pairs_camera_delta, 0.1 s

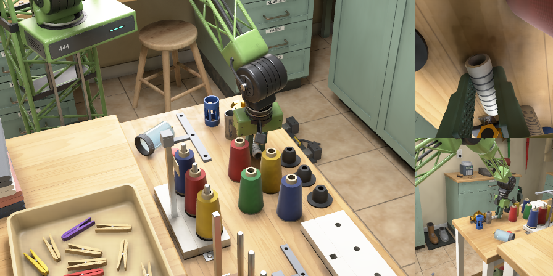R 121 33 1497, 0 70 72, -97 18 -18, 22. Base. Camera 930, -4 -80 -60

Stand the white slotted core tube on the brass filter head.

position x=-1 y=-22 z=-16 rotation rx=-1.7 ry=+0.9 rz=-1.1 grip=-3 | base forward=+0 left=+0 turn_left=+0.0
